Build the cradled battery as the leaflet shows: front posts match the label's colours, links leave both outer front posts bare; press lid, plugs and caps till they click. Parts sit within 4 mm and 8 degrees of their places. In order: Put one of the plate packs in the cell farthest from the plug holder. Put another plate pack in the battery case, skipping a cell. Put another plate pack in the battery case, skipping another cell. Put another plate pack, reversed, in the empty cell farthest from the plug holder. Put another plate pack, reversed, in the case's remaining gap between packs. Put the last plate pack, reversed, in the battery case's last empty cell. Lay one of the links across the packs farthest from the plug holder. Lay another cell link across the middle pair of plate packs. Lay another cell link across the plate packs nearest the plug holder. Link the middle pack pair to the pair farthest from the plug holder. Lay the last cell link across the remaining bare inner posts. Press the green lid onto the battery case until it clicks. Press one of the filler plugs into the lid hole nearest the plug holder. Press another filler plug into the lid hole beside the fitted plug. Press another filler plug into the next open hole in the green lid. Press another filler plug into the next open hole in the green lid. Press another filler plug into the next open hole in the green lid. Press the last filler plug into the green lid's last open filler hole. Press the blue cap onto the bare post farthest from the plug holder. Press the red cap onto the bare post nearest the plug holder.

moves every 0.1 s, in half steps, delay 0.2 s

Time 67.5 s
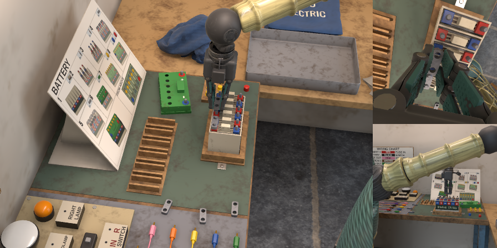C545 R527749524499600500599500484016e640667558

hold
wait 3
R500500500
hold
hold
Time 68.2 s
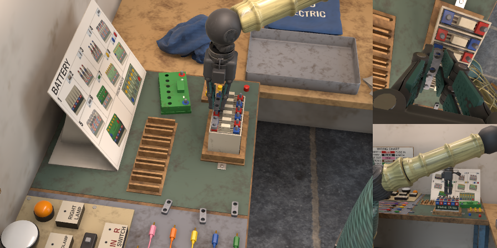C545 R527750524499600500599501484016e640667558

hold
R499504498502500499500
R501508497
R501510497
R500510500
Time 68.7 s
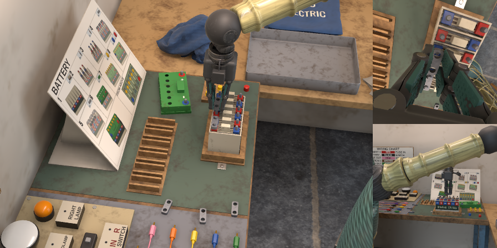C545 R527750524500600500599500484016e639667558

R500510500
R499508498
hold
hold
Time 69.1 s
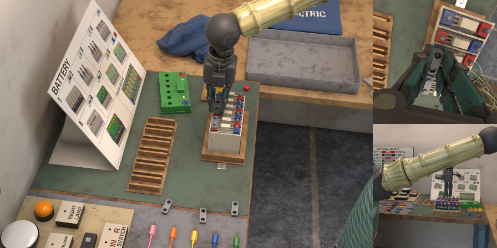C545 R527753524500600500599500484016e639667559

hold
hold
R500500500500500500510
R500500500500500500504
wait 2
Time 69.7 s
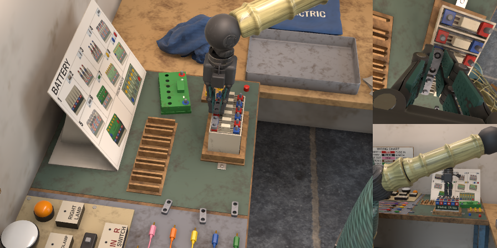C545 R527753524500600500599500484019e639667559

R499498498
R499484498
R500468496500500500514e506496498
R502466482
